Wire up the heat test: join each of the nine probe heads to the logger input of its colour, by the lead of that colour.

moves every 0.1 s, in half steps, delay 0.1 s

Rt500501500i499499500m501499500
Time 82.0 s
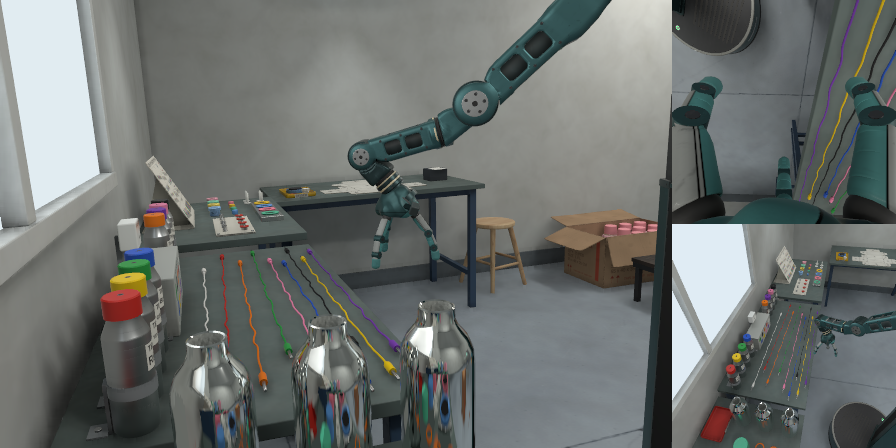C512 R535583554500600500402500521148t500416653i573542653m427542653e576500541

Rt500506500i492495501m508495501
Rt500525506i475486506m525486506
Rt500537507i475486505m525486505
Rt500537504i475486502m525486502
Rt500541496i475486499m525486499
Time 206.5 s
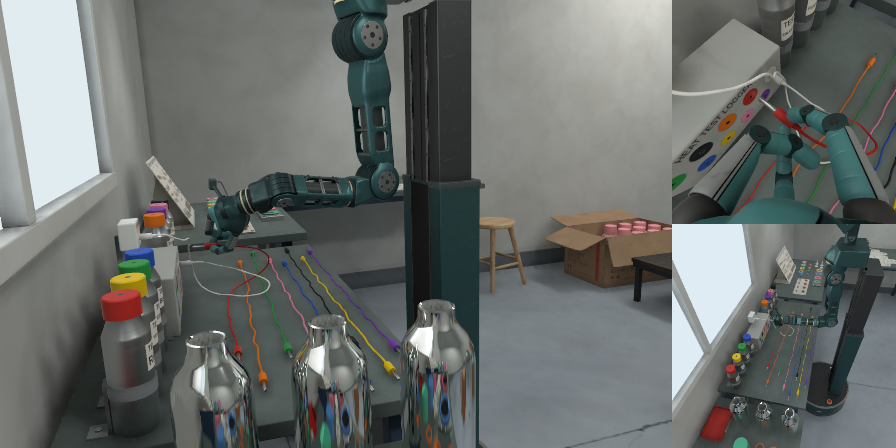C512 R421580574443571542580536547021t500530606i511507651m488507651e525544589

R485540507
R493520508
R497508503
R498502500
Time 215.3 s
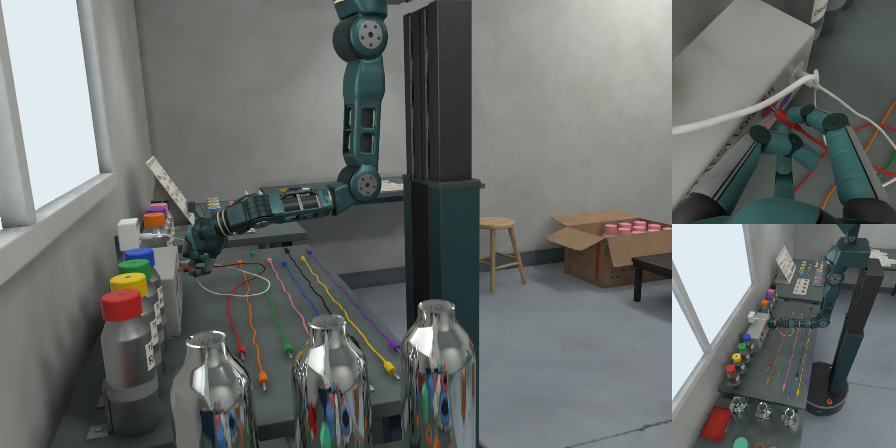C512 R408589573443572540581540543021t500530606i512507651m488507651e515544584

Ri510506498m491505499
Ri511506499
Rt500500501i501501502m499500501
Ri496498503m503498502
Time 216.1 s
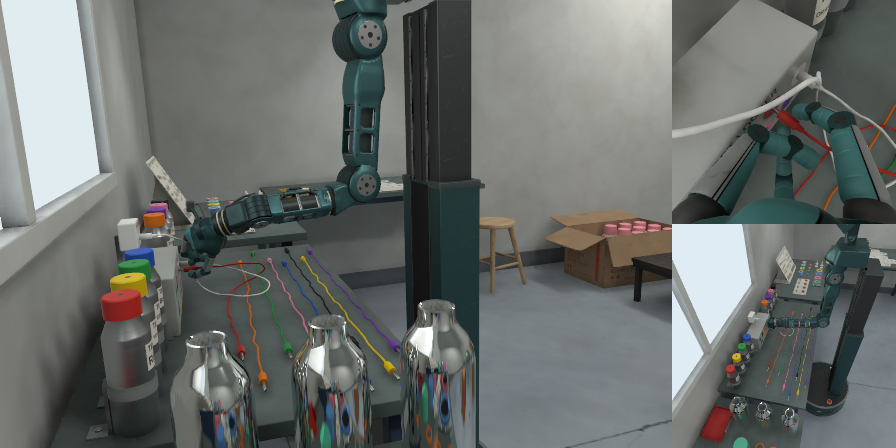C512 R408588572443571540581540543029t500530606i517510653m484509653e515544584

R511502506501496496500
R523504509503490493500
R523504511
R516504509
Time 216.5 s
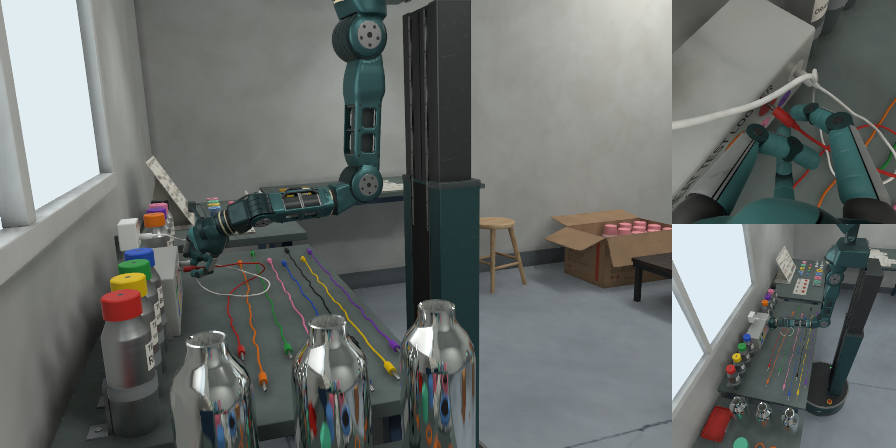C512 R411589573443573538580537547027t500530607i516509652m485509653e518544585

R510504506
hold
hold
hold
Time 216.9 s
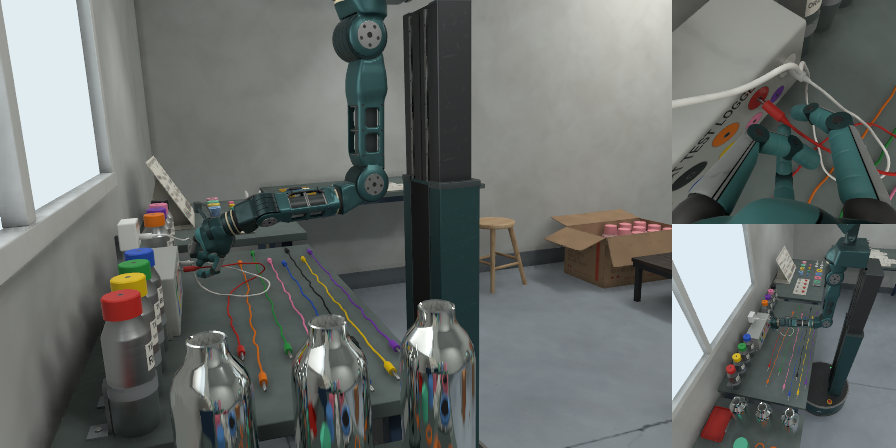C512 R412589575443573538580537547027t500530606i516509652m485509653e520544586

Ri492495500m508495500
Ri488493497m512493497
Rm510494497
Ri493496497m510494495
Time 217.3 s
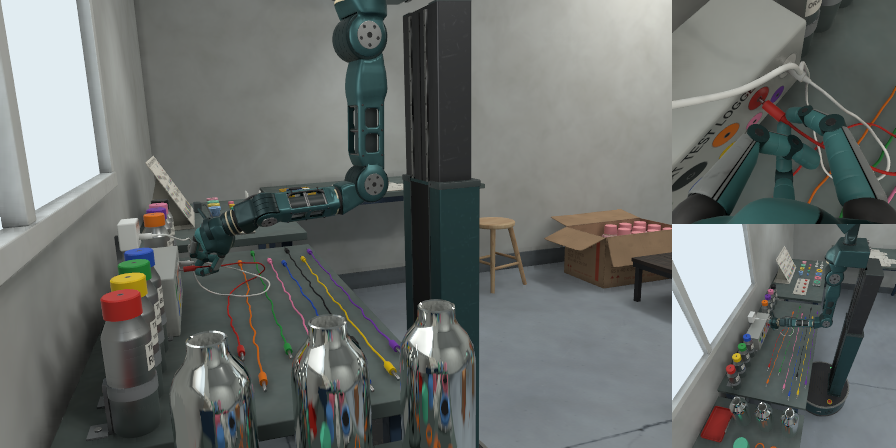C512 R412590575443573538580537547018t500529607i509505652m490506653e520544586

Ri488493495m514492493
Ri484491492m518489489
Rt500500499i482490490m520489487
Ri480489487m520488486
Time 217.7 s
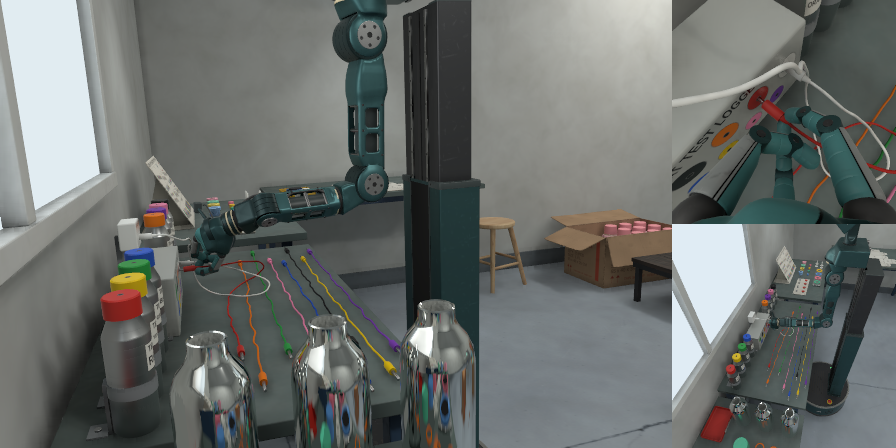C512 R413590575443573538580537547016t500529606i508505653m492505653e520544586

Ri479488485m520488485
hold
hold
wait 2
R495498497
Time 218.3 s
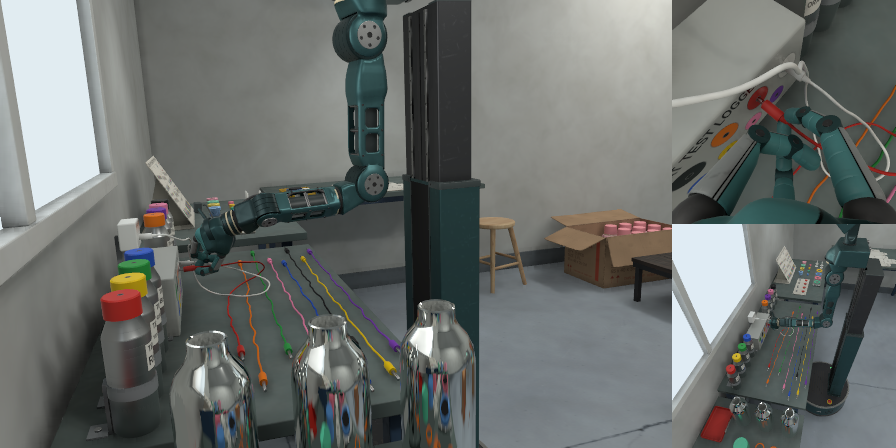C512 R413590575443573539580537547016t500529606i508505652m492505652e520544586

R491498496
R486498493
R480496492
R476496491
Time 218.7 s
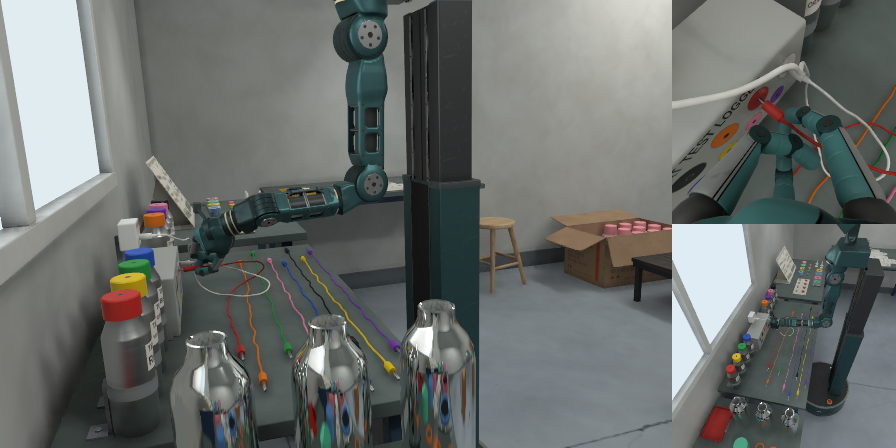C512 R412590575444573539580537547016t500529606i508505652m492505652e519544585

R471496490
R468496486
R466494485
R473494488
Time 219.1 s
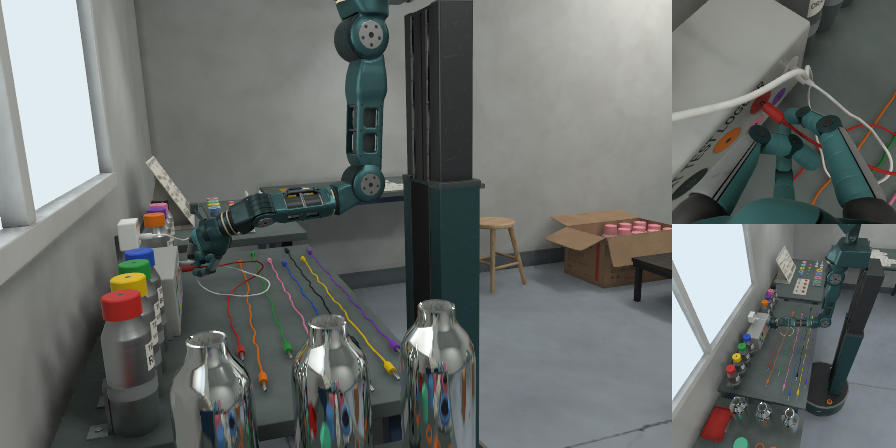C512 R410590574444573539581536547016t500529606i508505652m492505652e515544584

R481492490
hold
hold
hold
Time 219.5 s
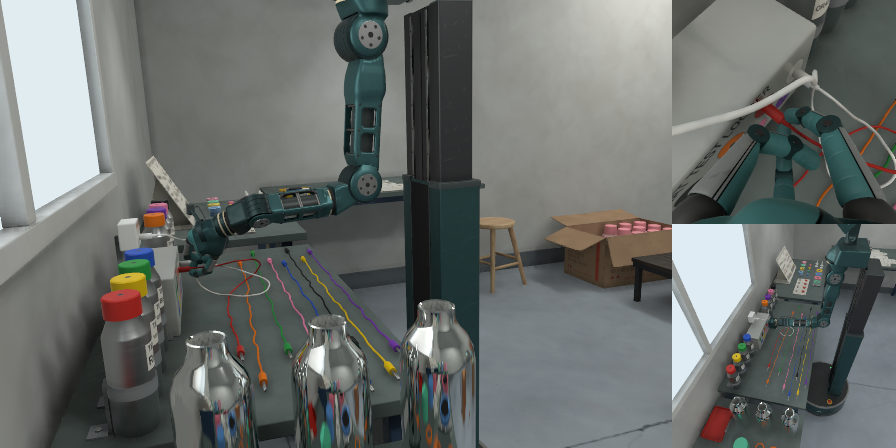C512 R409590574445573539581536547015t500529606i508505652m492505652e515544584

hold
R490492492
R499492494
R503494495
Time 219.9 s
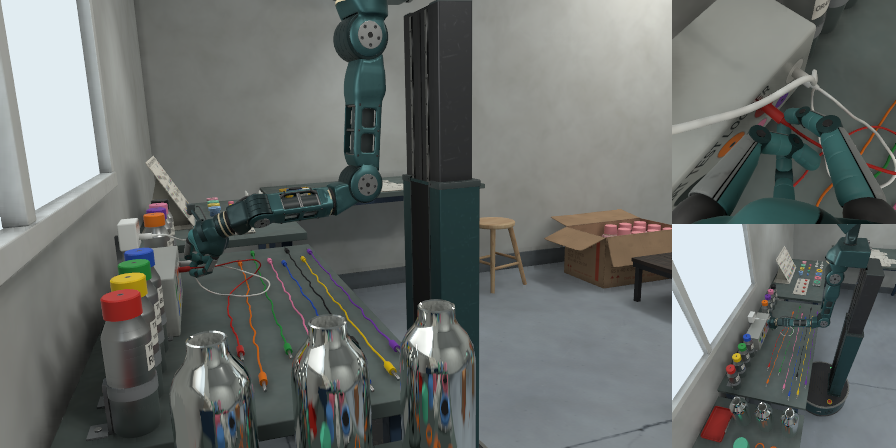C512 R409590574444573539580537547015t500529606i508504652m492505652e516544584

R505494497
hold
hold
Rt500500501i509505500m492504500
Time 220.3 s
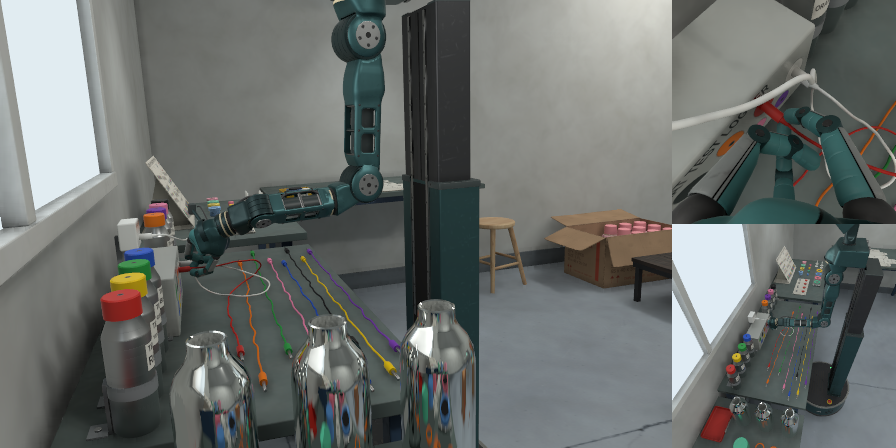C512 R409590574444573539580537547015t500529606i508504652m492505652e517544585

Ri510506499m490506499
Ri510506499m490506499
Rt500500499i509505500m491505500
Ri502501501m499501501
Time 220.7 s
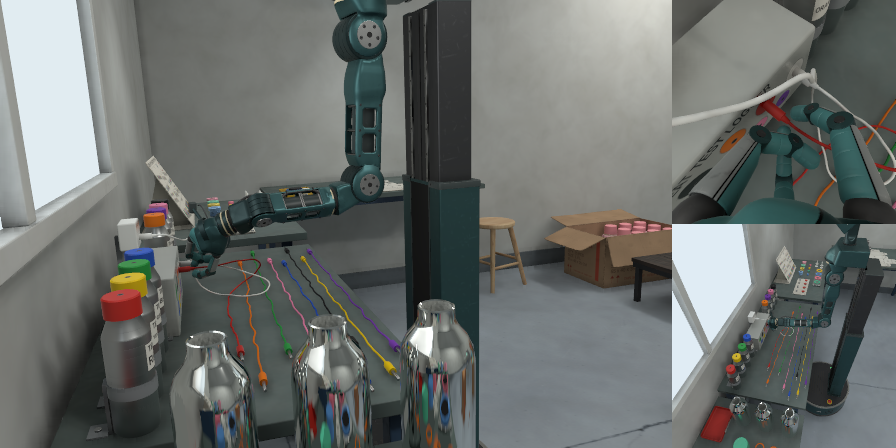C512 R410589574443573538580538547031t500529606i518510651m482511651e517544585

Ri499499501m502499501
Ri497498501m504498501
Rt500500501
hold
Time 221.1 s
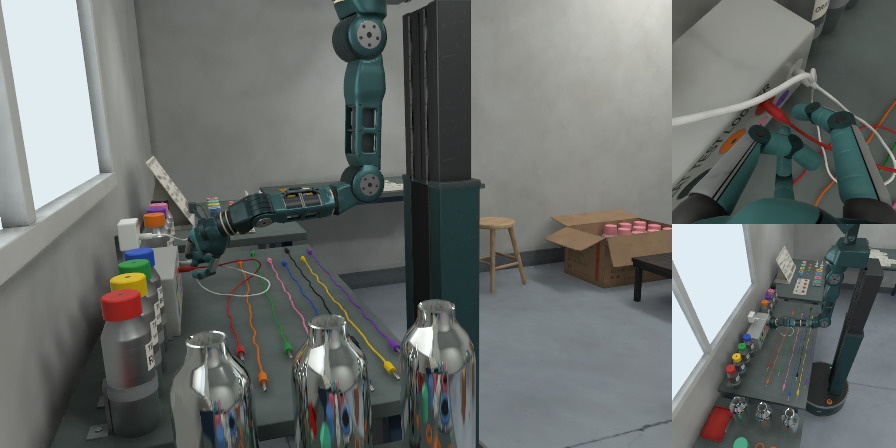C512 R410589574443573538580537547029t500529605i517510652m483510652e517544585

hold
R510482492498502498500
R523462483492504500500
R538444479476512501500
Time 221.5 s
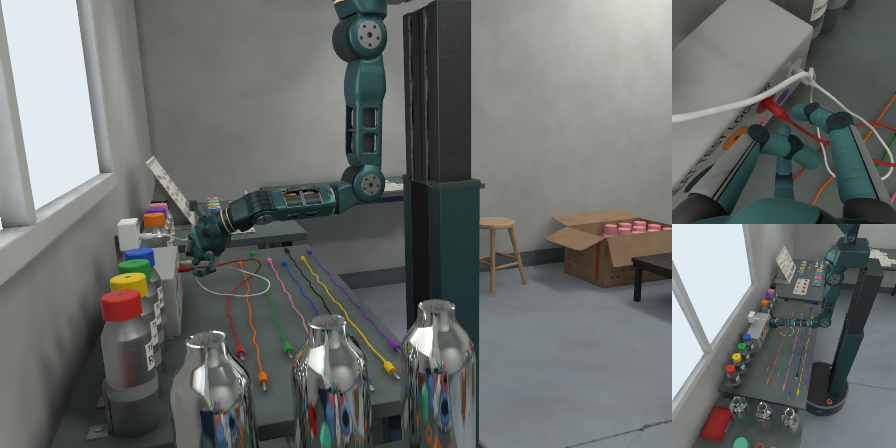C512 R412586572444574537580539545027t500530606i516509652m484509652e519544585

R549436479458520503500
R551436481443526502500
R550446483432530499500
R545460480427532495500
